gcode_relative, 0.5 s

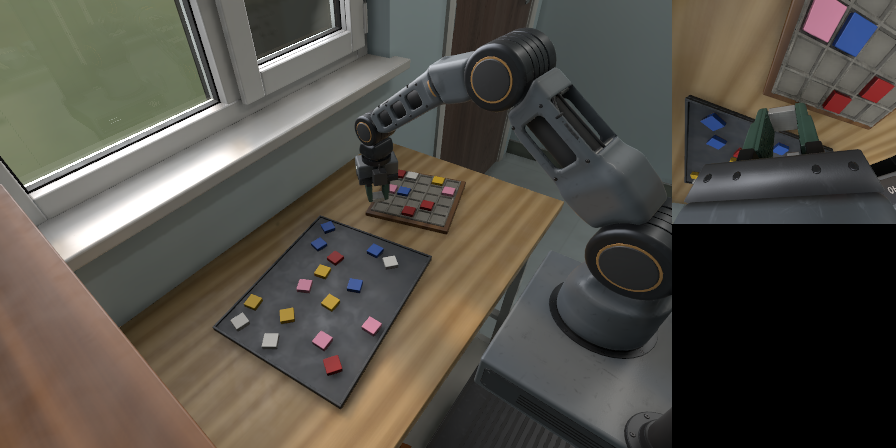R 587 -74 78, 0 0 -100, -66 -75 0, 29. Base. Camera 106 545 689, 54 -51 -67, -75 -66 -9

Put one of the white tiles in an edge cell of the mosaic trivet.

G91 G1 X8.9 Y-38.4 Z-6.3 A0.2 B0.1 C-19.5 S24.4
